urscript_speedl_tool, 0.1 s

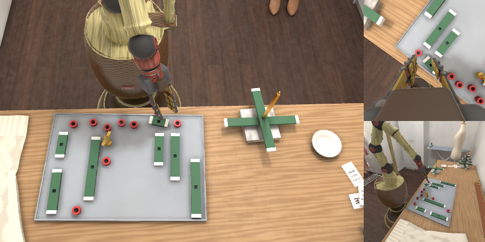R -19 986 511, 24 93 -28, -76 0 -65, 43. Base. Camera 1080, 3 90 43, 100 -4 0

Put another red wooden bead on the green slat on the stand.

speedl(in_tool([-0.123, 0.198, -0.034, 0.10, 0.25, -0.31]), a=5)
rq_move(172)
set_base([0.000, 0.000, 0.00])
